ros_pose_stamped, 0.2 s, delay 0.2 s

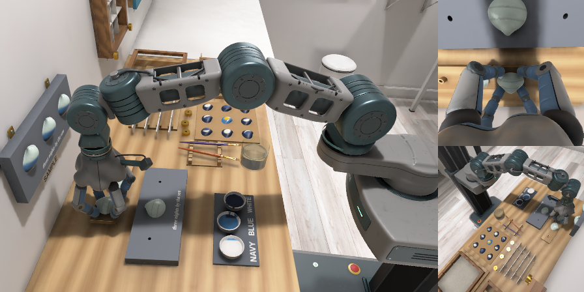R 747 108 31, 0 0 -100, 67 74 0, 43, tips 0 -31 157, 30 0 157, 0 31 157, -32 0 158. Base. Camera 502 620 670, 1 -77 -64, -99 -7 8
pose: {position: {x: 0.7475, y: 0.1084, z: 0.0315}, orientation: {x: 0.358, y: 0.934, z: 0.000, w: 0.000}}
gripper: {position: 0.0425}
thumb: {thumb_x: 0.0000, thumb_y: -0.0308, thumb_z: 0.1571}
index: {index_x: 0.0304, index_y: 0.0000, index_z: 0.1573}
middle: {middle_x: 0.0000, middle_y: 0.0307, middle_z: 0.1574}
ring: {ring_x: -0.0317, ring_y: 0.0000, ring_z: 0.1576}
base: {forward: 0.0000, left: 0.0000, turn_left: 0.000}

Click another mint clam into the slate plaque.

pose: {position: {x: 0.7182, y: 0.1269, z: 0.0684}, orientation: {x: 0.358, y: 0.934, z: 0.001, w: 0.001}}
gripper: {position: 0.0277}
thumb: {thumb_x: 0.0000, thumb_y: -0.0254, thumb_z: 0.1552}
index: {index_x: 0.0206, index_y: 0.0000, index_z: 0.1536}
middle: {middle_x: 0.0000, middle_y: 0.0208, middle_z: 0.1536}
ring: {ring_x: -0.0221, ring_y: 0.0000, ring_z: 0.1542}
